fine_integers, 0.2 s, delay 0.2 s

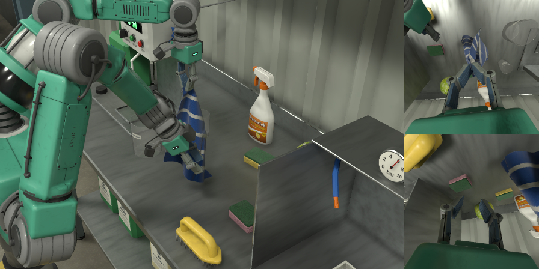R 470 -145 190, 50 -16 -85, 55 82 16, 35. L 525 -1 348, 0 0 -100, -16 99 0, 3. Base. Camera -67 -1011 950, 45 71 -55, 84 -54 0
46976,-14460,19030,8044,24650,1,3459,52475,-57,34801,-2515,31286,-37,301,0,0,0

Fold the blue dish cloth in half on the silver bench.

44037,-10819,19707,4442,24219,35,3461,53024,188,40997,-2973,31261,-59,19,-2,1,0
